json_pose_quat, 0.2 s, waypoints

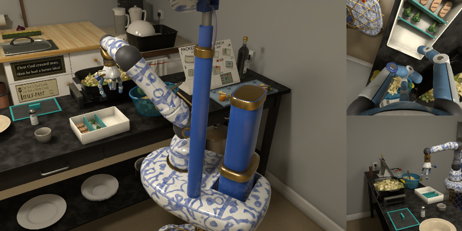R 529 -98 1024, -1 0 -100, 88 -48 -1, 69, tips 0 28 104, 36 21 151, -50 29 152. Base. Camera -422 919 1690, 44 -75 -50, -85 -52 2
{"arm": {"position": [0.529, -0.098, 1.024], "rotation": [0.004, -0.860, -0.511, 0.004], "gripper": 0.069, "thumb": [0.000, 0.028, 0.104], "index": [0.036, 0.021, 0.151], "middle": [-0.050, 0.029, 0.152]}, "base": [0.000, 0.000, 0.000]}

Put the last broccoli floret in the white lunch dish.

{"arm": {"gripper": 0.056, "thumb": [0.000, 0.027, 0.100], "index": [0.030, 0.017, 0.148], "middle": [-0.038, 0.022, 0.152]}}
